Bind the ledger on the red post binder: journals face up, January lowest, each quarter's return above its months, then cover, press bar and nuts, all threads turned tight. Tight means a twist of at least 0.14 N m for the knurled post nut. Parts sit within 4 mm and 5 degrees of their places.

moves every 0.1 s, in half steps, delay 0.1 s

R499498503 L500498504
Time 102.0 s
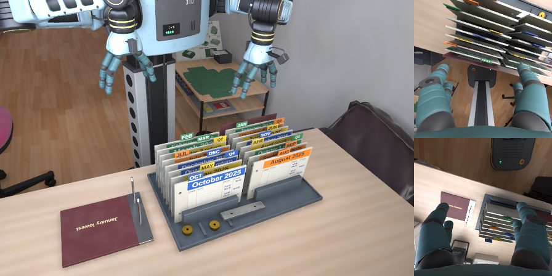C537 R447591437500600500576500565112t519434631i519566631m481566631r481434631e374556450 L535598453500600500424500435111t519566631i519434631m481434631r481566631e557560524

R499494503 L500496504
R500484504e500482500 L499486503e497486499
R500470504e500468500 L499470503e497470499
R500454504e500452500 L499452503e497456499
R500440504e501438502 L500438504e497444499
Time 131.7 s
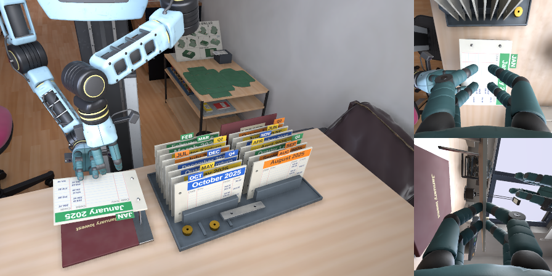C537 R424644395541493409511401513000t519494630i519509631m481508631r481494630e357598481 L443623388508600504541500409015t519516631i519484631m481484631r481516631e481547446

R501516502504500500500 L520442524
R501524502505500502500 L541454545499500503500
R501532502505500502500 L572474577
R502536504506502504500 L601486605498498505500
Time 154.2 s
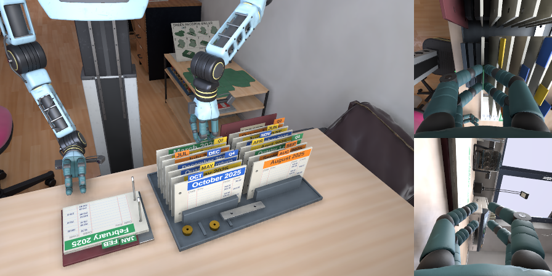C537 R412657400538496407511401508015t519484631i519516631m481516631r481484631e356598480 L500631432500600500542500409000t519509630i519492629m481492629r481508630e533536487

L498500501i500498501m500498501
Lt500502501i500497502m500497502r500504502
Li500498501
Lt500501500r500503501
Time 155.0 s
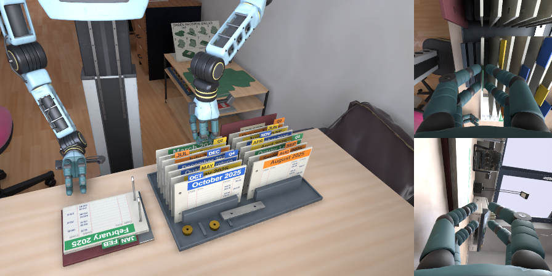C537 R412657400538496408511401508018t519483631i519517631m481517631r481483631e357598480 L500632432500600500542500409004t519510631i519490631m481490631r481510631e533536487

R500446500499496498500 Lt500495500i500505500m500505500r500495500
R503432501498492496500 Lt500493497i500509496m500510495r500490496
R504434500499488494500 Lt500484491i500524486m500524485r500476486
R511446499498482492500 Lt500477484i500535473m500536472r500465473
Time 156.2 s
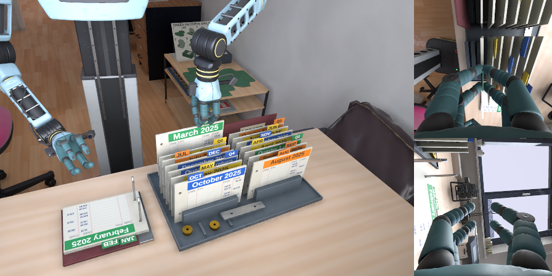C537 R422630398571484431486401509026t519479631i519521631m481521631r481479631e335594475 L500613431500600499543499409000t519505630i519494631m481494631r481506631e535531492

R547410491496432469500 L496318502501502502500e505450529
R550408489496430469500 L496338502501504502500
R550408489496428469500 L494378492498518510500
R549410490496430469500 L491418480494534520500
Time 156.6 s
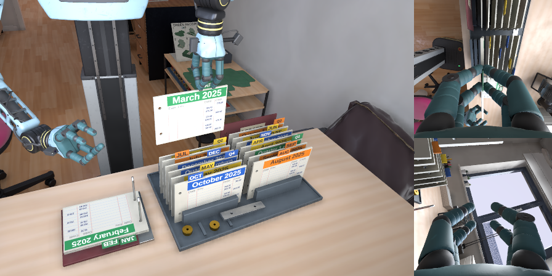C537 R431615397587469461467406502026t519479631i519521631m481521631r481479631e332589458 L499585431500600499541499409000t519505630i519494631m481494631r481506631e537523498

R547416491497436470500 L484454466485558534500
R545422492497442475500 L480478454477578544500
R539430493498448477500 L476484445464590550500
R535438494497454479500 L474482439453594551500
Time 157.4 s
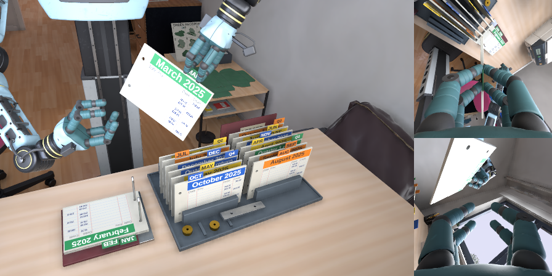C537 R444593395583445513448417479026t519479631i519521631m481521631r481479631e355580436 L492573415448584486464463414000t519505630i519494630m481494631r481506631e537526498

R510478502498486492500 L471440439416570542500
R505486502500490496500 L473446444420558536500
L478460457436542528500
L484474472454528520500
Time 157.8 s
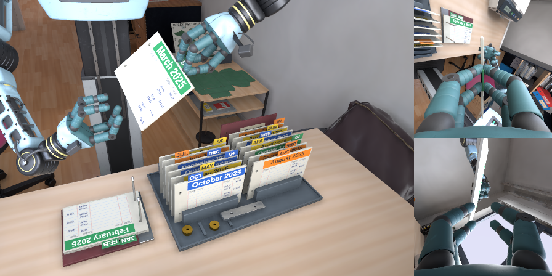C537 R446590395579442520447419474026t519479631i519521631m481521631r481479631e363577434 L487563404424561479450424458000t519505630i519494630m481494631r481506631e536528493

R497496504 L489486485472514511500
R497496504 Lt500478486m500535472
L496496500
hold
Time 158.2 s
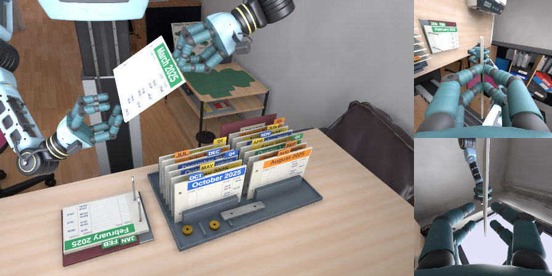C537 R446589395579442520447419474026t519479631i519521631m481521631r481479631e364577434 L486561401418553477452416475000t519505630i519494630m481494631r481506631e535531491

L498498501501500502500
hold
hold
hold
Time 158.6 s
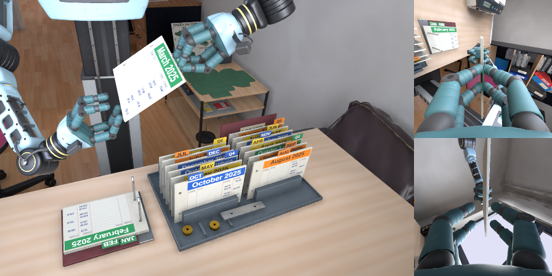C537 R446589395579442520447419474026t519479631i519521631m481521631r481479631e364577434 L486561401418552477453415475000t519505630i519494630m481494631r481506631e535531491

hold
hold
R495496504 L495496504
R494496505 L494496505
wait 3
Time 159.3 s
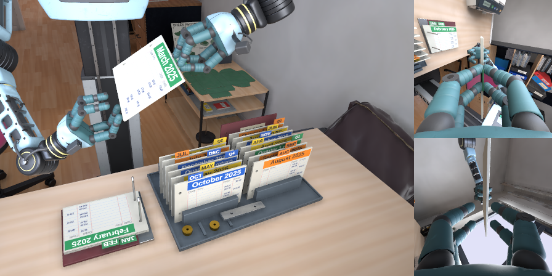C537 R446589396579442520447419474026t519479631i519521631m481521631r481479631e362577434 L485560402418552478453415475000t519505630i519494630m481494631r481506631e535531491

hold
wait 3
R500486504499498503500t500505500i500495500m500495500r500504500
R504474505499498507500
R517462508497498508500i500495500m500495500
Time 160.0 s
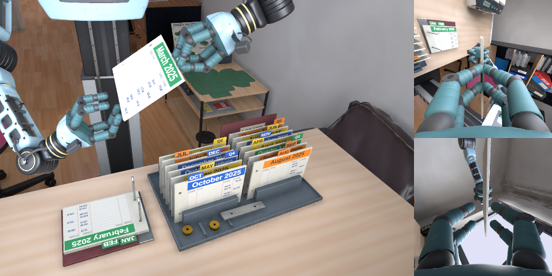C537 R446589396579442520447419474024t519480631i519520631m481520631r481479631e362577433 L485560402418552478453415475000t519505630i519494630m481494631r481506631e535531491

R527460510498498505500t500505500i500495500m500495500r500504500
R527468510t500505500i500495500m500495500r500504500
R520478510i500495500m500495500r500504500
R512488506t500505500i500495500m500495500r500504500
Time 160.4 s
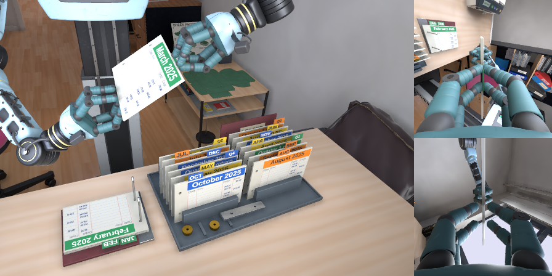C537 R449583397581445522451417474012t519486631i519514631m481514631r481484631e357576432 L485560402418552478453415475000t519505630i519494630m481494631r481506631e535531491

Rt500505500i500495500m500495500r500504500
Rt500505500i500495500m500495500r500504500
Rt500499500i500495500m500497500r500504500 Lt500479487i500535472
Rt500499500i500500499m500500499r500504501
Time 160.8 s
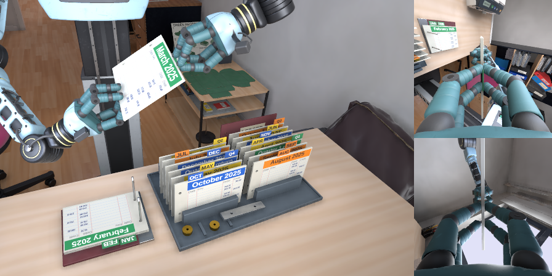C537 R451582397581445522451417474002t519491631i519509631m481509631r481489631e358575432 L485560402418552477453415475000t519505630i519494630m481494631r481506631e535531491

R497498504i500501499r500502500
Rt500512495i500485493m500484493r500513494
Rt500521489i500470482m500470482r500527483
Rt500527483i500462472m500462472r500535473
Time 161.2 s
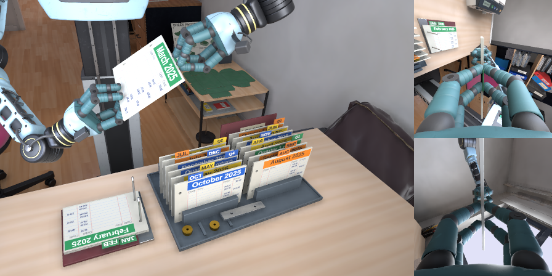C537 R451582397581445522451417474001t519491631i519509631m481509631r481491631e358575432 L485560402418552478453415475000t519506630i519494630m481494631r481506631e535531491

Rt500526484i500464473m500464473
Rr500534474
hold
L499498503t500489494i500519488m500520488r500480488
Lt500499500i500499500m500501500r500501500
L502496504t500502500i500498500m500498500r500502500
L504494505t500504500i500496500m500496500r500504500
L520484508t500508500i500493500m500492500r500508500
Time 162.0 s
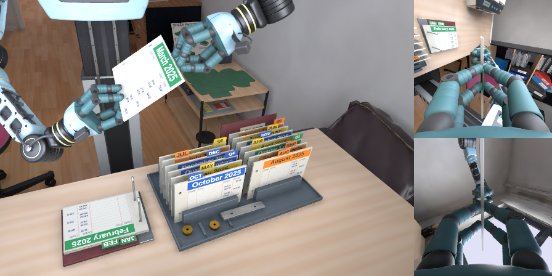C537 R451582397581445522451417474000t519492630i519507630m481507630r481492630e358576432 L485560402418552478453415475000t519507631i519492631m481492631r481508631e535531491

L540470514t500509500i500492500m500491499r500508500
L548456517509496496500t500506501i500494500m500494500r500506500
R495496503499502503500 L540446514523488489500i500497500
R486500502501514506500 L512446506542474480500
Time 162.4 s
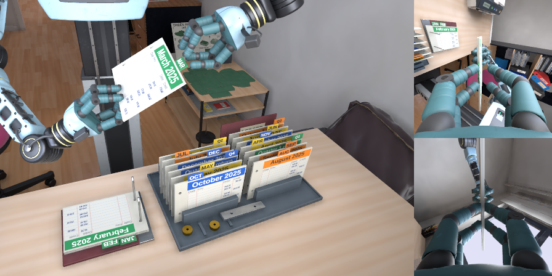C537 R451582397581445522451417474000t519492630i519507630m481507630r481492630e358576432 L491557403418553477453416474015t519516631i519485631m481484631r481515631e536530493

R471506500499530512500 L478454495561458469500
R454524502500550518500e386518534 L441476484574444460500
R437546503499570527500 L410510474578432454500e462436425
R427576504500584533500 L392548467575422449500
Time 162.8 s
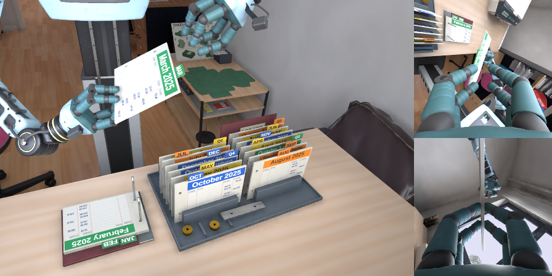C537 R448584397586450510453414481000t519492630i519507630m481507630r481492630e347577434 L490550403431570481451435442016t519516631i519484631m481484631r481516631e534523489

R423608506500592538500 L384586464567414446500
R425638505498594538500 L381622463560408445500
R427662504499596540500 L381656463552404442500
R426672502499596540500 L381688463541404441500
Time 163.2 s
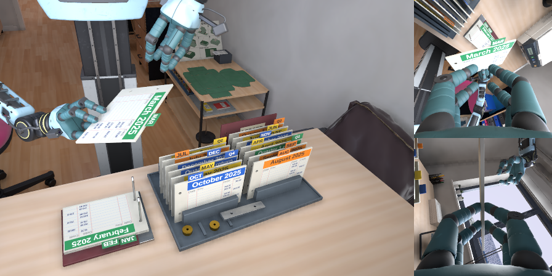C537 R437599396588467466466406502000t519492630i519507630m481507630r481492630e330585452 L473562397462592491474480406016t519516631i519484631m481484631r481516631e524514473

R424668503501598539500 L378718462532406441500e321538361
R427648504502592537500 L382730465519418447500
R436620506503584534500t500525485m500464472r500533476 L391724470511438457500
R452588507504566527500 L408686479502460472500
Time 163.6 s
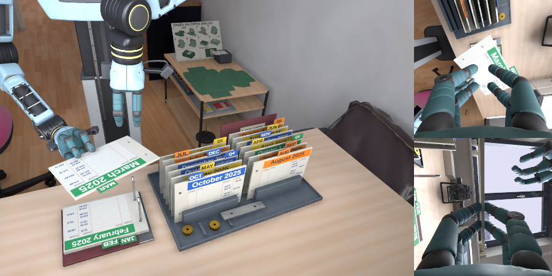C537 R425626394564483425491402515000t519492630i519507630m481507630r481492630e339596478 L455596390496600502523503403016t519516631i519484631m481484631r481516631e498518450

R471556509502544519500 L434634487
R486530509502526510500 L460582495
L480542500497496499500
hold
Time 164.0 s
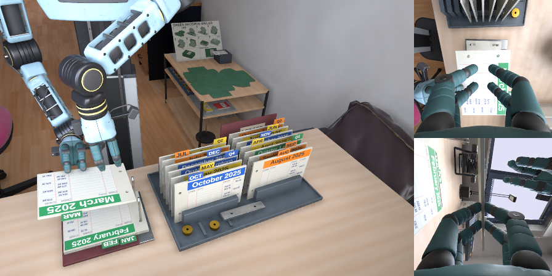C537 R418637394542490410509401514000t519492630i519507630m481507630r481492630e351597488 L443621387508600504540501408016t519516631i519484631m481484631r481516631e476534444

hold
L499502503
hold
hold
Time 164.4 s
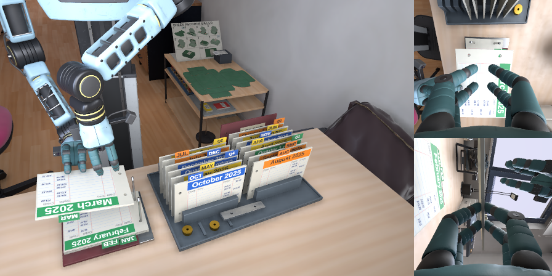C537 R417638395539491408509401513000t519492630i519507630m481507630r481492630e352597489 L442623387508600504540500409016t519516631i519484631m481484631r481516631e475536444

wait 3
R504498500 L504500503
L505500502
R504498500
hold
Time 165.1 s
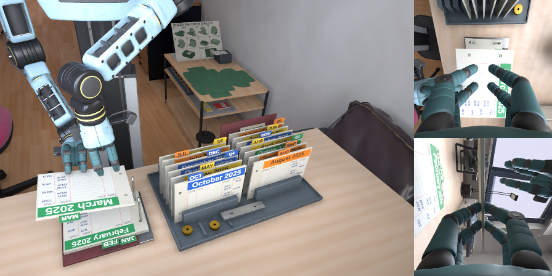C537 R418638394539491408509401513000t519492630i519507630m481507630r481492630e353597489 L442623387508600504540500408016t519516631i519484631m481484631r481516631e475536444

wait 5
R506500504
R513502509t500524485i500464472m500463471
R527506516
R536510520
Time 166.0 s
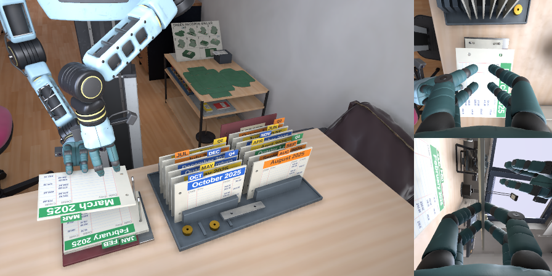C537 R419638395539491408509401513000t519492630i519507630m481507630r481492630e354597488 L442623387508600504540500408016t519516631i519484631m481484631r481516631e475536444

R534508520
R525508515500502500500
R513512509
R506518504
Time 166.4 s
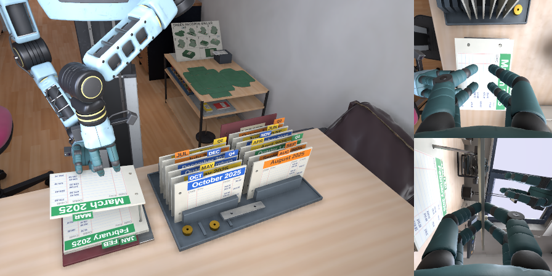C537 R424640397539491408509401513000t519492630i519507630m481507630r481492630e358597488 L442623387508600504540500408016t519516631i519484631m481484631r481516631e475536444

R501524502
R499524503
R501518502
hold
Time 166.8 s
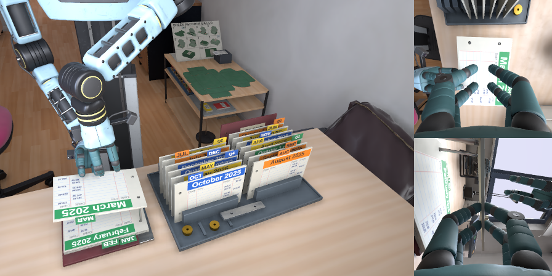C537 R425644397538491408509401513000t519492630i519507630m481507630r481492630e361597486 L442623387508600504540500408016t519516631i519484631m481484631r481516631e475536444

hold
hold
hold
R499502503 L502470504
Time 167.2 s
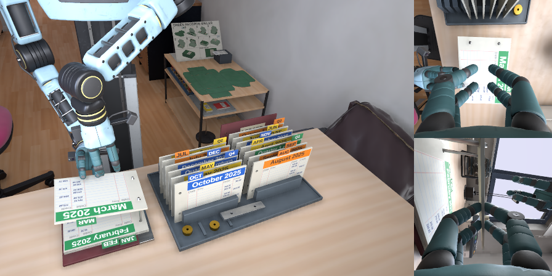C537 R425645398538491408509401513000t519492630i519507630m481507630r481492630e361597485 L442623387508600504540500408016t519516631i519484631m481484631r481516631e475536444

R499508503500500500500 L505446506
R501516502503500501500 L527442514
R502524504505500502500 L554456525
R502532504505500502500 L597474541499500503500
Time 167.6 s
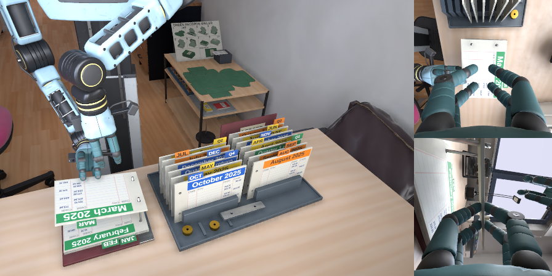C537 R425647397538492408510401512000t519492630i519507630m481507630r481492630e362597484 L445616388508600503540500409016t519516631i519484631m481484631r481516631e479532444

R502536504508500503500 L633486557
R502538504508502503500 L660494568
R502536504508502503500 L673498575500498504500
R502530504 L677500580
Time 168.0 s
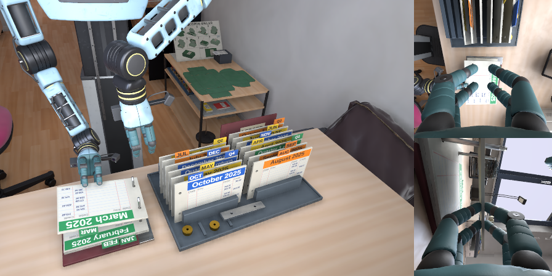C537 R425653398538497407511401508000t519492630i519507630m481507630r481492630e365597481 L466614396507600502540499408016t519516631i519484631m481484631r481516631e498524449

R502524504505500502500 L679500579e629496605
Rt500523487i500463471r500532478 L679500579501500502500e619512616
R501508502 L681500578501500502500e606520625
L683500579499498503500
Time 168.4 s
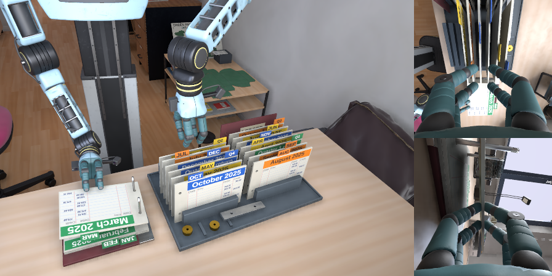C537 R425657398537499407512401506000t519492630i519507630m481506630r481492630e368596478 L495614408505600502541500409016t519516631i519484631m481484631r481516631e520523466

L681500578499498503500
L681500578e556524617
L681500578501500502500
L682500580501500502500
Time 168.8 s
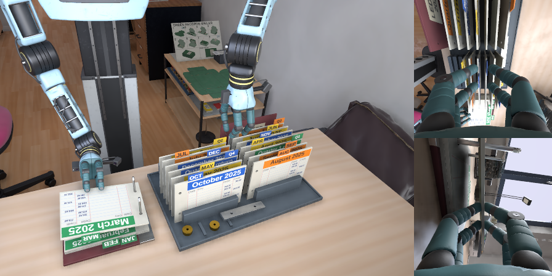C537 R425657398537500407512401505000t519492630i519507630m481506630r481492630e368596478 L525614420502600501542500409016t519516631i519484631m481484631r481516631e533526486

L679500579
L676504576498498501500
L668512573
L643524563
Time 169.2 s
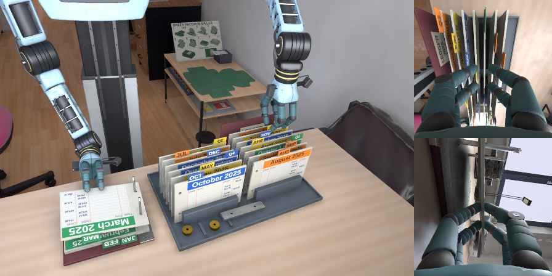C537 R425657398538500407512401505000t519492630i519507630m481506630r481492630e368596478 L554615432500600500542500409016t519516631i519484631m481484631r481516631e537529500

L610536550500500500500
L568540532
L535536517
L512522507
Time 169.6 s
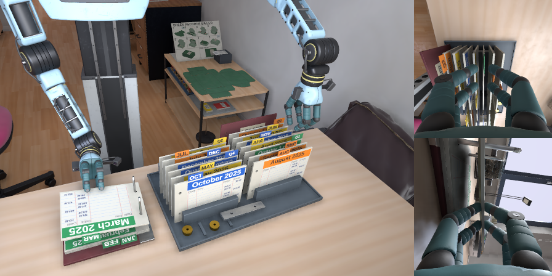C537 R425657398538500407512401505000t519492630i519507630m481506630r481492630e368596478 L572621440499600500542501409016t519516631i519484631m481484631r481516631e537532501

L503510501
hold
L498500501
hold
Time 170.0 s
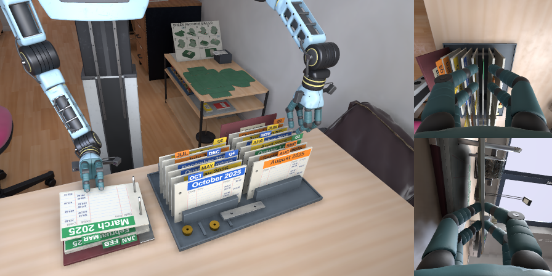C537 R425657398538500407512401505000t519492630i519507630m481506630r481492630e368596478 L573623440500600500542500409016t519516631i519484631m481484631r481516631e537534499

hold
L496498502
hold
hold
Rm500463470
R496498502 L494496501
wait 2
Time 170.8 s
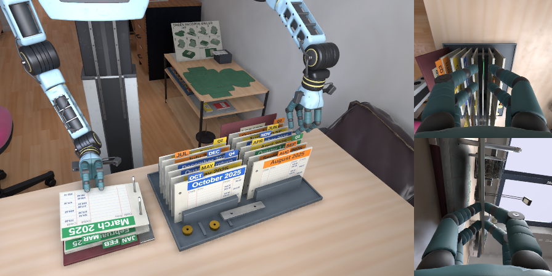C537 R425657398538500407512401505000t519492630i519507630m481506630r481492630e368596478 L573623440500600500542500409016t519516631i519484631m481484631r481516631e537534499

R496498502
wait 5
R496498502t500512495i500479488m500479488r500518491 L498506501t500495500i500504500m500505500r500495500
Rt499500500i500499500m500501500r500501500 L498518501499498498500
R495498503t500498500i500502500m500502500r500498500 L499534503t500499500i500501500m500501500r500499500e494508478
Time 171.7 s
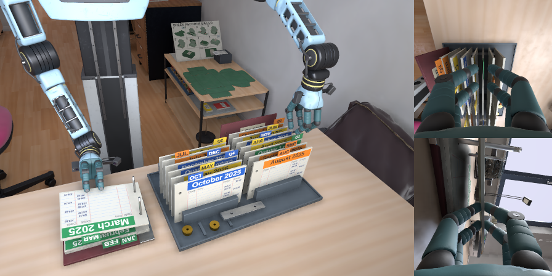C537 R425657398538500407512401505000t519492631i519507630m481507631r481492631e368596478 L573623440500600500542500409013t519514631i519485631m481485631r481514631e537534499

R488498503t500496500i500504500m500504500r500496500 L499544503t500494498i500508497m500509497r500492497
R472498507t500494499i500506499m500507499r500494499 L498540501t500499500i500502500m500501500r500499500
R453498509t500494500i500507499m500507500r500495499 L498528501
R438498514i500505500r500495499
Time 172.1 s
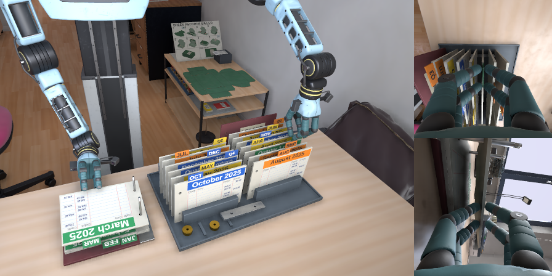C537 R423657398538500407512401505009t518487630i519512631m481512631r481485631e367596478 L573630440500600500543500410004t519510631i519490630m481490630r481510630e536536496

R432498515r500497500 L497504504
R444498513
R464498508r500501500
R482500504r500502500
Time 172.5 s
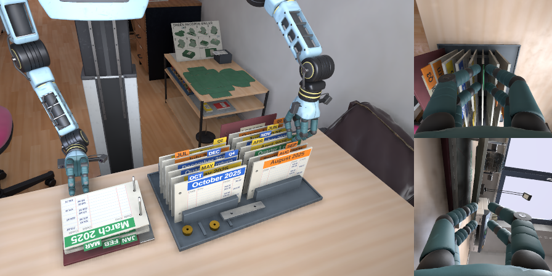C537 R413657400538500407512401505016t518484631i519516631m481516631r481481631e358597483 L573632440500600500543500410006t519511631i519489631m481489631r481511631e536537495

hold
hold
hold
R498480501t500495500i500505500m500505500r500496500 Lt500495500i500504500m500505500r500496500
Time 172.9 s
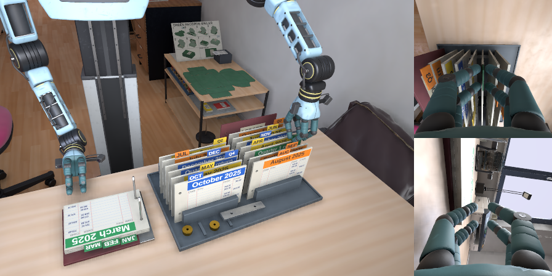C537 R412657400538500407512401505016t518484631i519516631m481516631r481483631e357597484 L573632440500600500543500410006t519511631i519489631m481489631r481511631e536537494

R498458501
R500440500499496498500 Lt500494500i500504500m500505500r500495500
R503432501498492496500 Lt500499500i500504500m500502500r500495500
R506438499499486494500 Lt500495497i500507497m500508496r500493497
